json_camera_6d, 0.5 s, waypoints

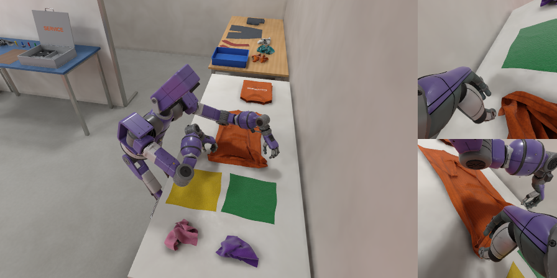R -4 67 1562, -2 75 66, 94 -21 27, 28, tips 16 27 124, 21 69 125, 4 71 125, -13 71 121. L 374 98 1537, -2 75 66, -61 -53 59, 29, tips 15 -26 124, 21 -70 125, 4 -70 125, -13 -70 121. Base. Camera 1956, 2 -75 -66
{"right": {"position": [-0.004, 0.067, 1.562], "rotation": [-0.344, -0.622, 0.703, 0.939, -0.215, 0.270], "gripper": 0.028, "thumb": [0.016, 0.027, 0.124], "index": [0.021, 0.069, 0.125], "middle": [0.004, 0.071, 0.125], "ring": [-0.013, 0.071, 0.121]}, "left": {"position": [0.374, 0.098, 1.537], "rotation": [-0.795, 0.387, -0.467, -0.606, -0.532, 0.591], "gripper": 0.029, "thumb": [0.015, -0.026, 0.124], "index": [0.021, -0.070, 0.125], "middle": [0.004, -0.070, 0.125], "ring": [-0.013, -0.070, 0.121]}, "base": [0.000, 0.000, 0.000]}

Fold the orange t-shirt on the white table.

{"right": {"position": [-0.004, 0.104, 1.596], "rotation": [-0.243, -0.643, 0.726, 0.970, -0.147, 0.195], "gripper": 0.032, "thumb": [0.015, 0.023, 0.124], "index": [0.021, 0.070, 0.126], "middle": [0.004, 0.071, 0.125], "ring": [-0.013, 0.071, 0.121]}, "left": {"position": [0.374, 0.137, 1.585], "rotation": [-0.909, 0.264, -0.323, -0.417, -0.598, 0.684], "gripper": 0.030, "thumb": [0.015, -0.024, 0.124], "index": [0.021, -0.069, 0.125], "middle": [0.004, -0.070, 0.126], "ring": [-0.013, -0.070, 0.121]}, "base": [0.000, 0.000, 0.000]}
